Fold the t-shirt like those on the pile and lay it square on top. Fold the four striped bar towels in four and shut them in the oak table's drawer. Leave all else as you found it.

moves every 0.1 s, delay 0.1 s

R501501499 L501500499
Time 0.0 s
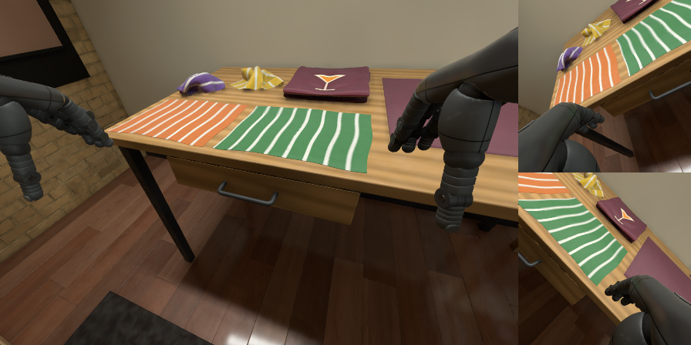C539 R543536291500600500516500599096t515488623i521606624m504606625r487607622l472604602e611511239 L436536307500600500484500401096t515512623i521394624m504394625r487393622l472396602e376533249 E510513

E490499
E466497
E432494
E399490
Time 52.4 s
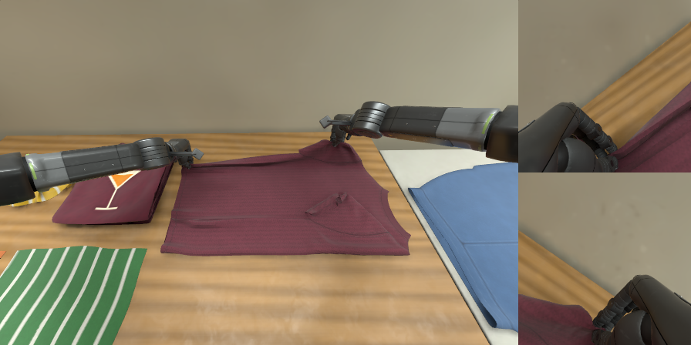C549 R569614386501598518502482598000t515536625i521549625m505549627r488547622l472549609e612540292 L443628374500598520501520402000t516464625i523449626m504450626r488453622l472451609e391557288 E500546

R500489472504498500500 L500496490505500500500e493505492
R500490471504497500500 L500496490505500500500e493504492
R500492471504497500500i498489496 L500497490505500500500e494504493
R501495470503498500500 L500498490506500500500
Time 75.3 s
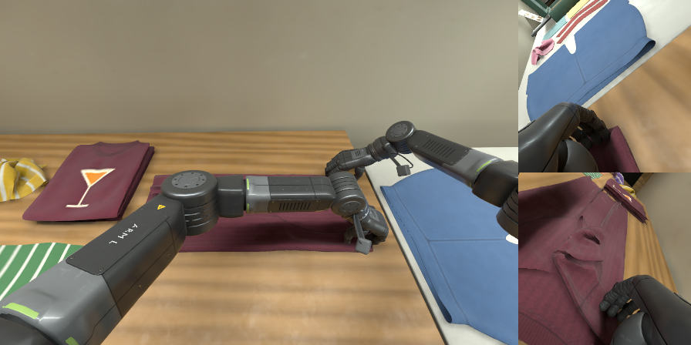C549 R573636361493600501401493511045t515517624i521577625m504577625r488577622l473579610e614566289 L572636309497600500400497500045t515484624i521424625m504423625r487422621l473421609e472579303 E500546

R497501499t500505500i500496500m500496500r500495500l500497500 L497501499t500495500i500505500m500505500r500505500l500504500
R496501499m500496500r500495500 L496501499
R495501499500500500500t500505500i500496500m500496500r500495500 L495501499500500499500t500495500i500505500m500505500r500505500l500504500
R495501499500500499500i500496500m500496500r500495500l500497500 L495501500t500495500i500505500m500505500r500505500l500504500
R495501499t500505500m500496500r500495500 L495501500i500505500m500505500r500505500l500504500
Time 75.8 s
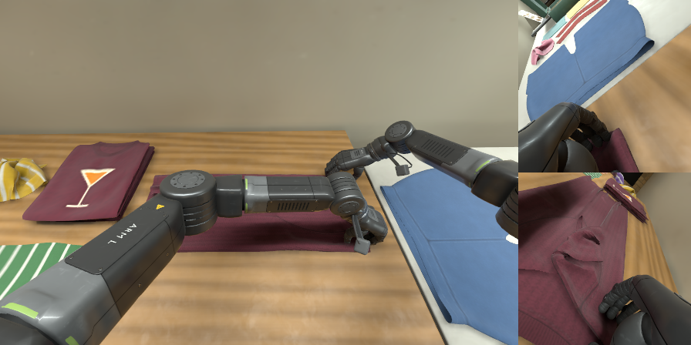C549 R572636361493600501401493511037t515520625i521572625m504572625r488571622l473576610e614566290 L571636309498600501400498500036t515480624i521429625m504429625r487428621l473425609e471580303 E500546

R496501499t500505500i500496500m500496500r500495500l500497500 L496501499500500499500t500495500i500505500m500505500r500505500l500504500
R496501499t500505500m500496501r500495500l500497500 L496502499t500495500i500505500m500505500r500505500l500504500
R496501499t500505500i500496501m500496501r500495500l500497500 L495502499t500495500i500505500m500505500r500505500l500505500
R495501499t500505500i500496500m500495500r500495500l500496500 L495502500500500499500t500495500i500505500m500505500r500505500l500505500
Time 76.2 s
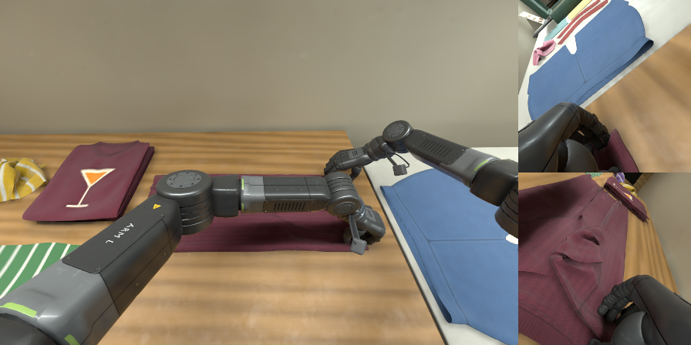C549 R570636361494600501401494511028t515525625i521568625m504567625r488565622l473573610e613566290 L570636309498600501400498500026t515476625i521435625m504435625r487435621l472430609e469580303 E500546

R496501499500500499500t500506500i500496500m500494500r500495500l500496500 L495502500t500495500i500506500m500505500r500505500l500505500
R495501499t500506500i500494500m500494500r500495500l500495500 L495502499t500495500i500506500m500505500r500505500l500506500
R496501499t500506500m500495500r500495500l500495500 L495502499499500499500t500494500i500506500m500505500r500505500l500506500
R496501499t500507499i500495500m500494499r500495500l500494499 L495503499t500494500i500507500m500505500r500505500l500506500
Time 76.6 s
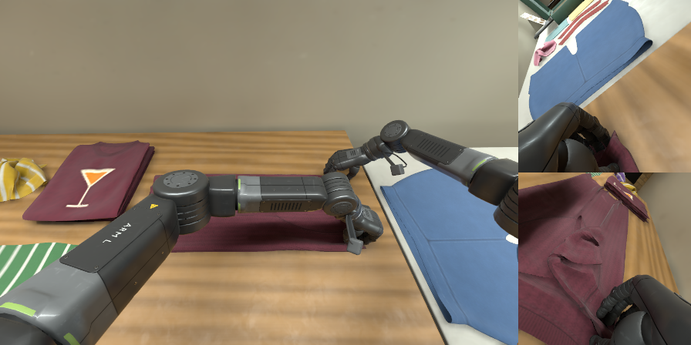C549 R569636361495600501401494511018t515529625i521563626m504561626r488559622l473567610e613566290 L569636309499600501400499500016t515471625i521440626m504441625r487440622l472437609e468580304 E500546

R496501499499500499500t500507500i500494500m500494500r500495500l500494499 L495503499500500499500t500494500i500508499m500505500r500505500l500506500
R496501499t500507500i500494500m500494500r500495500l500494500 L495503499500500499500t500493500i500509499m500505500r500505500l500506500
R496501499t500507500i500494500m500495500r500494500 L494503499t500492499i500509498m500506499r500505500l500506500
Rt500509499i500493500m500494500r500494500l500495500 Lt501497499i500503499m500506500r500505500l500506500
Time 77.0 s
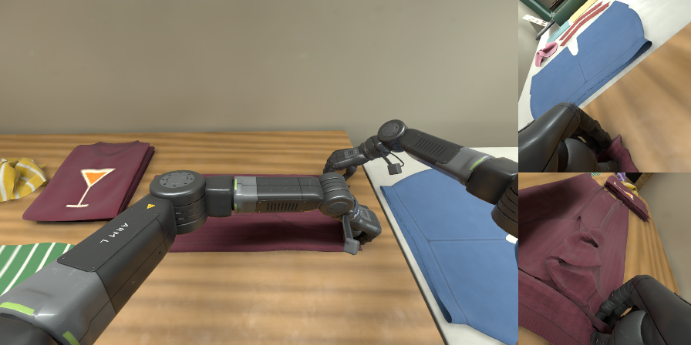C549 R568636361495600501401495512008t515533626i521557626m504555626r488553622l472560609e612566291 L568636309501600500400501500007t514467625i521445627m504446626r487446622l472445610e466581304 E500546

Rt500505498i500493499m500494499l500494500 Lm500506500r500506500l500506500
Ri500492498m500493499l500494500 Lt501496499i500503499m500504499
Rt500512497m500497498l500493500 Lt502488497i499508498m500502498
Rt501521494i499493497m500496497l500494500 Lt502480494i499513496m501503497
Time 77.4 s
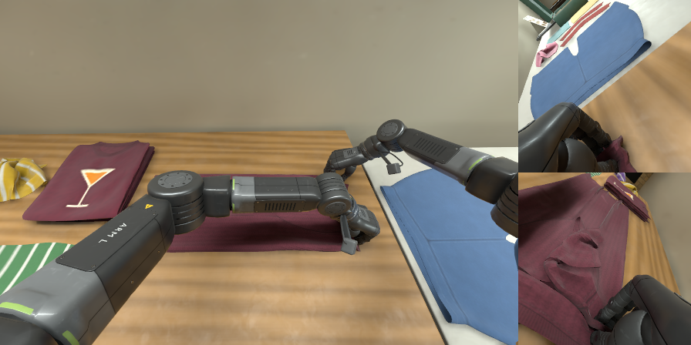C549 R567636361495600501401495511004t515532626i521550625m504551626r488548622l472554609e612566291 L568636309501600500400501500004t514467625i521446626m504449626r487452622l472451610e466581304 E500546

Rt502529491i499490496m501495497 Lt503474491i499515494m501506496
Rt502531489i498489495m501494497 L498503500i499515494
hold
Rt502530489i498488495m500492497 Lt503476491
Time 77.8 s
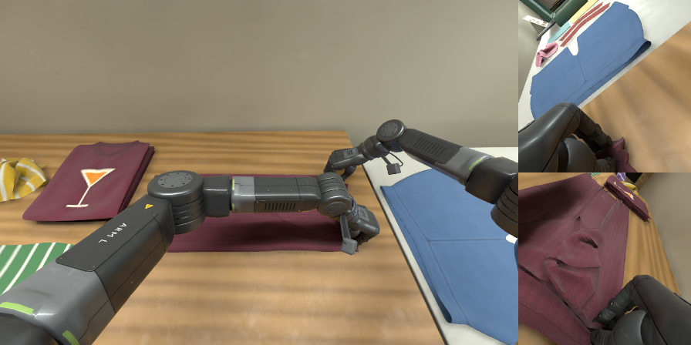C549 R567636361495600501401495512001t515535626i521550625m504552626r488548622l472549609e612566291 L568636309501600500400501500001t514464625i522448626m504449626r487452622l472452610e466581304 E500546

hold
Rm500492496
Ri500485494
R499501500
R498496500 L497497499
R496490500e501492501 L495491498
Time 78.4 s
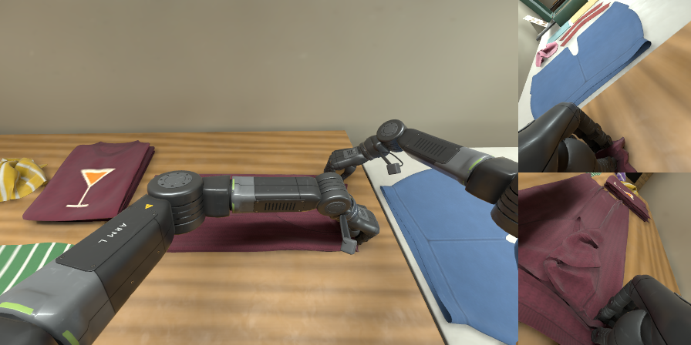C549 R567636361495600501401495512000t516537626i522552626m503552626r488548622l472549609e612566291 L568636309501600500400501500001t514464625i522448626m504448626r487452622l472452610e465581304 E500546

R492482500 L492482498
R488475500 L489476497
R484473498501500499500 L485473498
R482475498 L482474498500500499500
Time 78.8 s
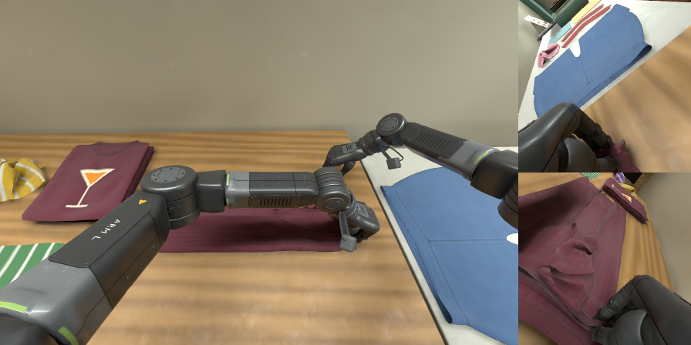C549 R564629361495600501401495512000t516538626i522552626m503551626r488548622l472549609e613561291 L564629308501600500400501500000t514463625i522448626m504448626r487452622l472452610e461577306 E500546

R480477499500501498500 L480476498500500498500
R479477500 L478478499500500497500e476490506
R478477499500501498500 L478478499500500497500
R478477499500501498500e495485505 L478478499500500497500
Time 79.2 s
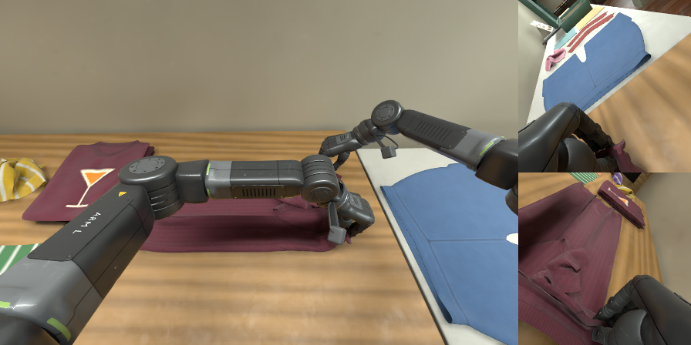C549 R557620361498600501401498513000t516538626i522552626m503551626r488548622l472549609e612556292 L556620308504600500400504499000t514463625i522448626m504448626r487453622l472452610e451573308 E500546

R478477499e493485507 L479477498
R478477499500501499500 L478478499500500499500
R478478499 L478478499500500499500
R479478499500501499500 L479478499500500498500
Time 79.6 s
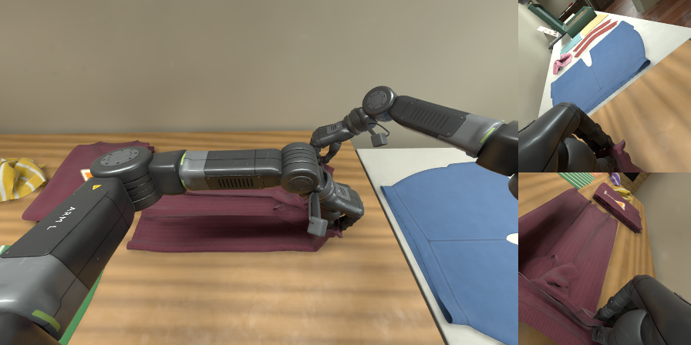C549 R548611361500600501401500514000t516538626i522552626m503551626r488548622l472549609e610550295 L548611308507600501400507499000t514463625i522448626m504448626r487453622l472452610e442570309 E500546

R479478499 L478479498
R478478499500501499500 L478479499499500498500
R477478499 L478479499
R477479499500501499500e487487509 L478479499500500498500
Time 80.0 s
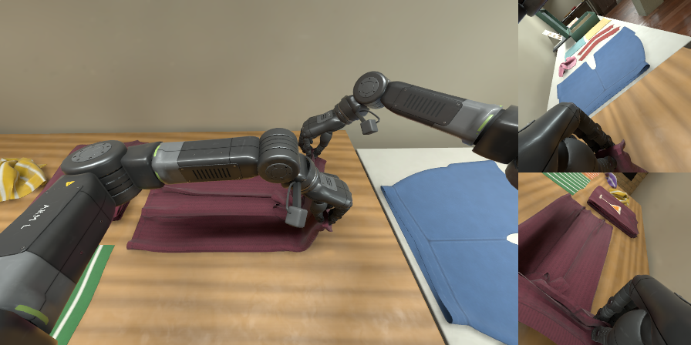C549 R540603361501600500401501515000t516538626i523552626m503551626r488548622l472549609e606546297 L540603308509600500400509499000t514463625i522448626m504448626r487453622l472452610e433567309 E500546

R478479499e487485508 L477479498
R477479499500500499500 L477479499500500499500
R477479499500500499500 L477479499500500499500
R477480499500501499500 L477480499500500498500
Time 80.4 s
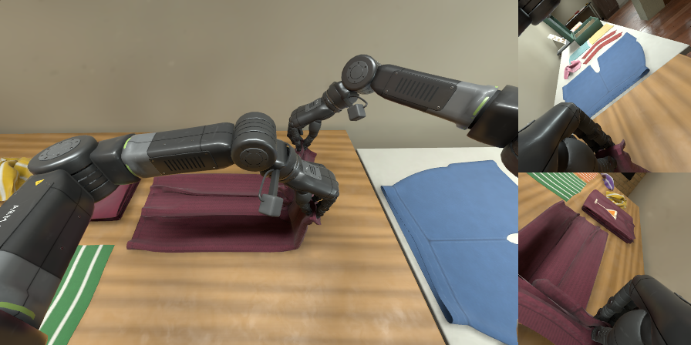C549 R531595361502600500401502516000t516538626i523552626m503551626r488548622l472549609e601540300 L532595308511599501401511499000t514463625i522448626m504448626r487453622l472452610e424563307 E500546

R477480499500501499500 L477481499
R477480499500501499500 L476481499500500498500
R476481499500501499500 L476482499500500498500e476492491
R475483499500501498500 L475483498500500497500e475493489
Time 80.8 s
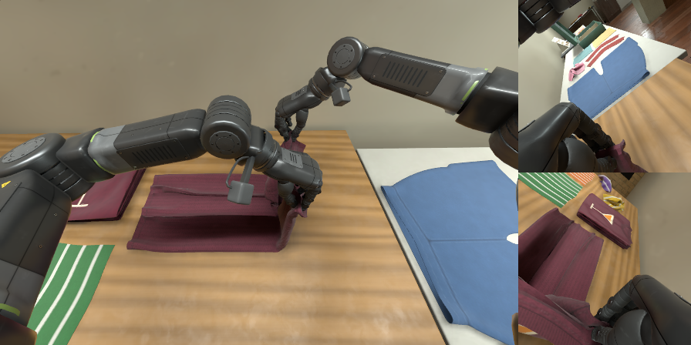C549 R522587361504600500402504517000t516538626i523552626m503551626r488548622l472549609e595536302 L522587308514599501401514499000t514463625i522448626m504448626r487453622l472452610e415561304 E500546

R477485499500501498500 L477485498500501497500
R479488499499501498500 L479487499499500497500
R484490499499501498500 L483490499499500497500
R488492499500501498500 L488493499
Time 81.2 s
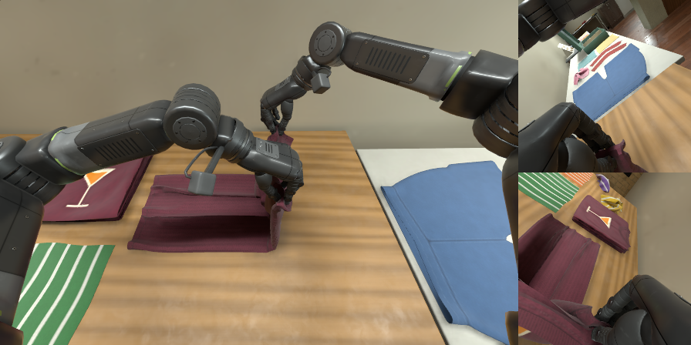C549 R514582361506600499402507518000t516538626i523552626m503551626r488548622l472549609e588533305 L514582308518598500402518499000t514463625i522448626m504448626r487453622l472452610e407560300 E500546

R494495499 L494497499500500499500
R498498499
hold
hold
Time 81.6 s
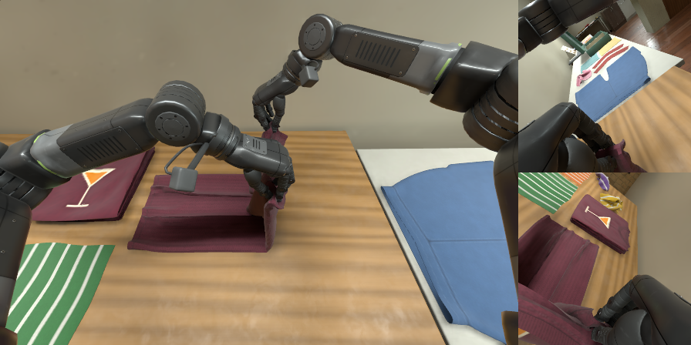C549 R511581361508600499402508519000t516538626i523552626m503551626r488548622l472549609e587532305 L512581308520598500402520499000t514463625i522448626m504448626r487453622l472452610e405560299 E500546

hold
hold
hold
R501499499
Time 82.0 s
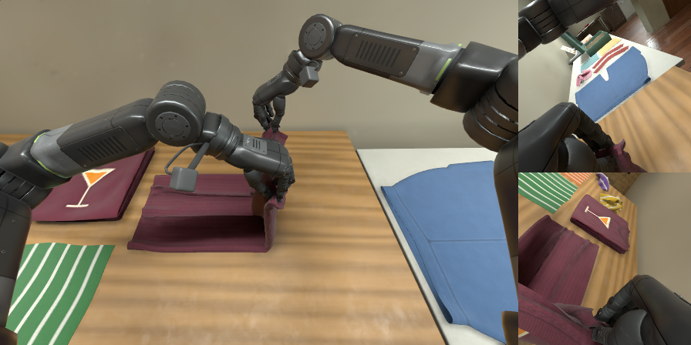C549 R511581361508600499402508519000t516538626i523552626m503551626r488548622l472549609e587532305 L512581308520598500402520499000t514463625i522448626m504448626r487453622l472452610e405560299 E500546

L501499498
hold
hold
L500499499
